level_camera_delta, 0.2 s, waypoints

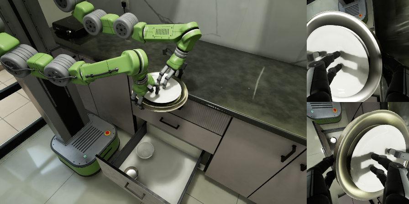R -26 552 580, 15 93 33, 65 -34 68, 82, tips 19 -58 147, 18 40 147, -18 40 147, -18 -55 147. L 71 558 695, -32 94 -9, 63 28 72, 100, tips 18 65 146, 18 -51 148, -18 -50 148, -18 65 145. Camera 1515, 0 71 70, 100 0 0

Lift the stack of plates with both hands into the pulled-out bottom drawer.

R499491456499494499502t500505501i500509500m500509500r500504501 L489493451499494500489t500493501i500496499m500495499r500492501
